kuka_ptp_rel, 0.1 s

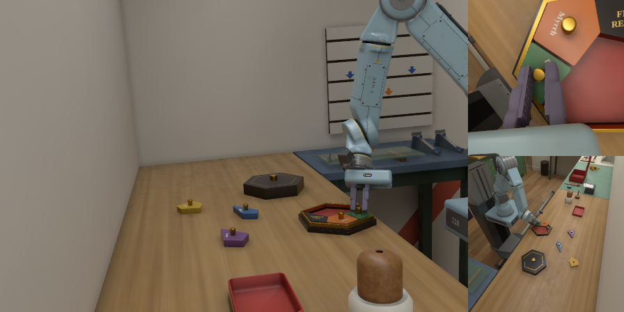R joints 25 33 1 136 68 45 6, 438 -36 41, 29 56 -78, 89 -45 1, 14. Torso joints 491. Camera 827 1020 404, -10 -97 -20, -99 12 -7

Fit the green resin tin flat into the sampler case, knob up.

PTP_REL {A1 -0.04, A2 -0.13, A3 -0.06, A4 -0.10, A5 -0.29, A6 0.09, A7 0.32}
GRIP(24.4)
